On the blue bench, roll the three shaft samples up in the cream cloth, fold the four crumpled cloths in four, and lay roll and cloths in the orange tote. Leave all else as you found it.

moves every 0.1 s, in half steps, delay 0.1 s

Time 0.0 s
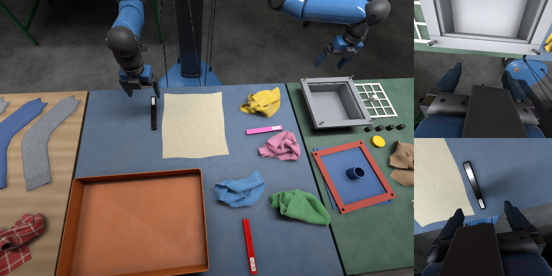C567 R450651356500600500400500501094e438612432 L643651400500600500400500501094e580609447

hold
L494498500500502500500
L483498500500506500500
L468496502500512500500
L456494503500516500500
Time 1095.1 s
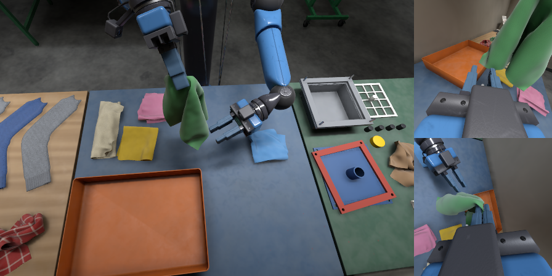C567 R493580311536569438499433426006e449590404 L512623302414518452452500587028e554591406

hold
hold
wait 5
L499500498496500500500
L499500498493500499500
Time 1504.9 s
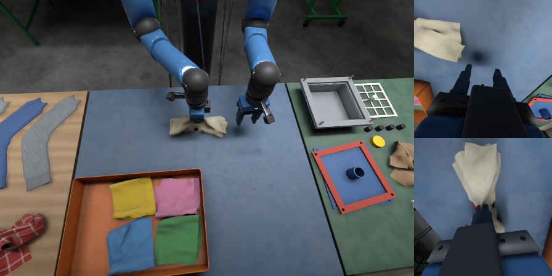C567 R501665336503600500501500400006e454617401 L547658333501600491599501516051e553619415

hold
R498498501500500500514
R498496501
R500496500500500500513
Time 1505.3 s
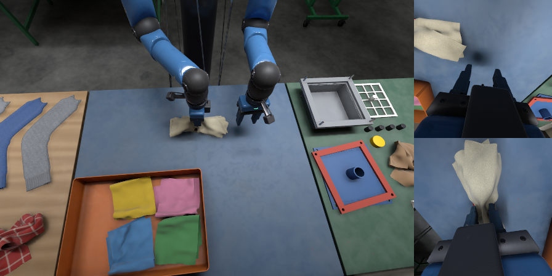C567 R501665336503600500501500400027e454617401 L547658333501600491599501516051e553619415

R500494500
R500494500
R500496500
hold
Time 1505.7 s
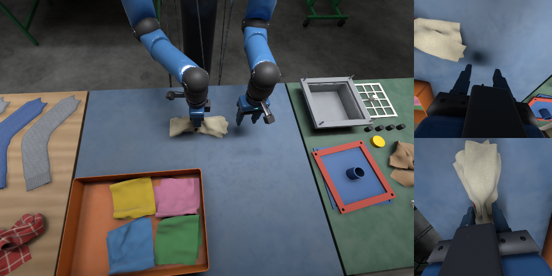C567 R501664336503600500501500400040e454617401 L547658333501600491599501516051e553619415

hold
R501492504499500498500
R500484506499500496503
R499482507
R499484507501500497505
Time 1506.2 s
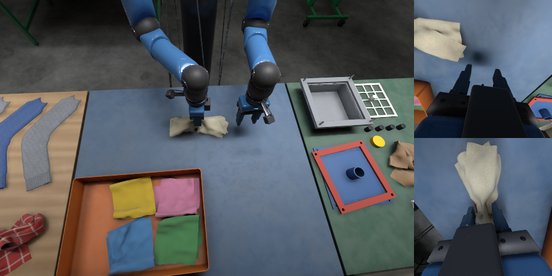C567 R501662337504600500501500400040e454617402 L547658333501600491599501516051e553619415

R501484508501500497500
R500484506501500497500
R500490504
R500496500
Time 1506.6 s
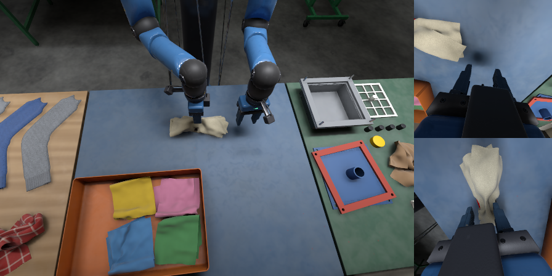C567 R501658339506600500501500400045e453618403 L547658333501600491599501516051e553619415

hold
hold
L498500501500500504500
L497502503499498509500
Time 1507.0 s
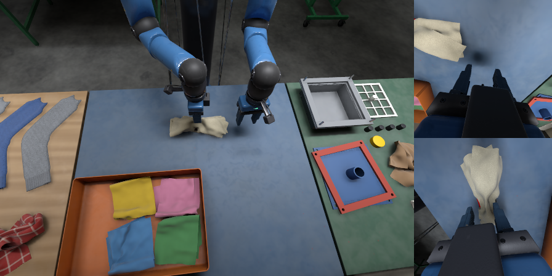C567 R501658339506600500501500400045e453618403 L547658333501600491599501516051e553619415

L494504507499494513500
L492506507498492516503
L492506507497490519500
L490506508497490520504
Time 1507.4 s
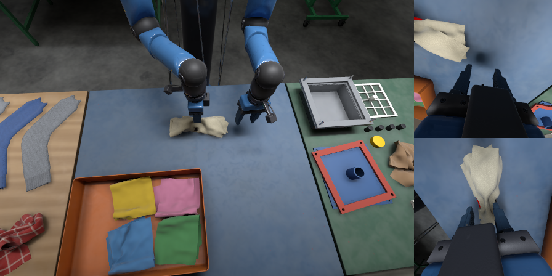C567 R501658339506600500501500400045e453618403 L546659334492599490598510520051e553618418

L490506508497492520500
L490506508497492520505
L490506508497490520500
L492506507497490519500
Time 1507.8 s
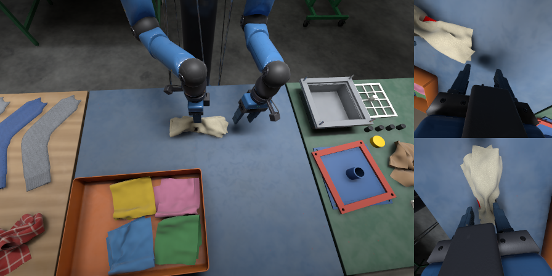C567 R501658339506600500501500400045e453618403 L544660336475596487592527527056e552618423

L492506507497492519500
L491506510497492520503
L490506508497490520500
L492504507497492519500
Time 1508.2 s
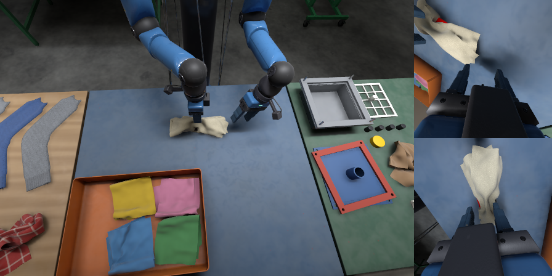C567 R501658339506600500501500400045e453618403 L542662338462591482585541532059e551617427

L493502505497494514500
L497502503499496509500
L499502503500498504500
hold
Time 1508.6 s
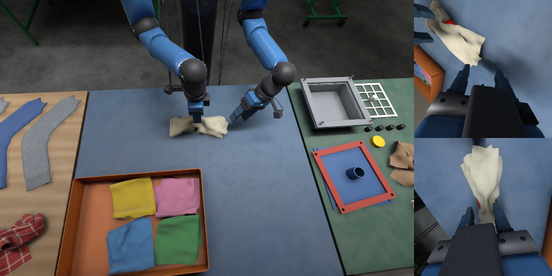C567 R501658339506600500501500400045e453618403 L541662339455587480579550535059e550617428

hold
hold
L497502499499500503500
L494504496498500505496
L493506492497498508500
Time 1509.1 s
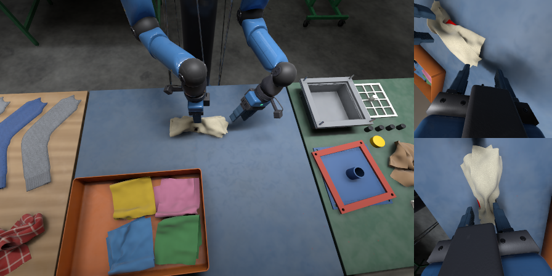C567 R501658339506600500501500400045e453618403 L540663339454586479579551535059e550617429

L489508489494498513492
L489510489493498514500
L489510489493498514497
L487510490494498513500
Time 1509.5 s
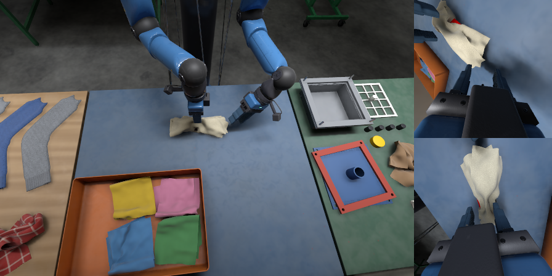C567 R501658339506600500501500400045e453618403 L538664336447581475574558534051e549617428

L487508488494500513500
L487508488494500511500
L486508491497500508500
L484506493
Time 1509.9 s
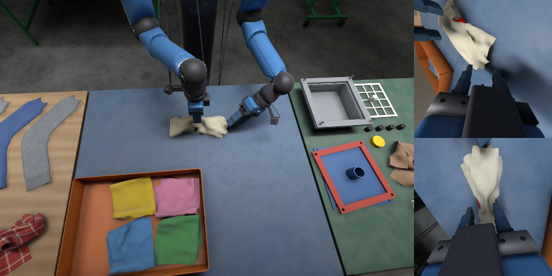C567 R501658339506600500501500400045e453618403 L535667334440575472568567531048e549617427

L483504494498500501497
L482504492498500501497
L483504494
L484502493
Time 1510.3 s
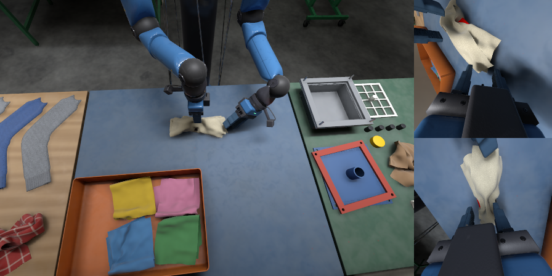C567 R501658339506600500501500400045e453618403 L531668332438573471566568531045e550617427

L483502494
L483500494
L483500494
L488500496
